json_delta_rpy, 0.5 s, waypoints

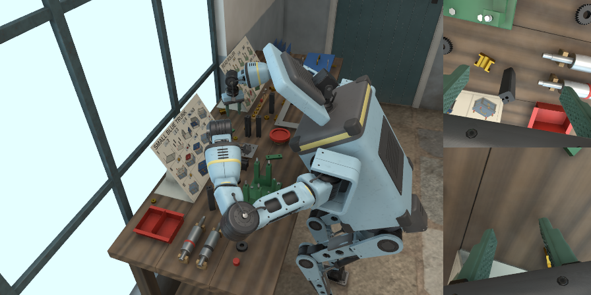R 654 -357 28, 1 0 -100, 79 62 1, 52. L 420 287 201, -1 0 -100, -1 100 0, 110. Base. Camera 3 1127 1083, 35 -70 -62, -92 -39 -7

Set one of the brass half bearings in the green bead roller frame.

{"right": {"position": {"x": 38.2, "y": -14.1, "z": 61.1}, "rotation": {"roll": -19.4, "pitch": -14.3, "yaw": 2.4}}, "left": {"position": {"x": -0.2, "y": 0.1, "z": 0.1}}}
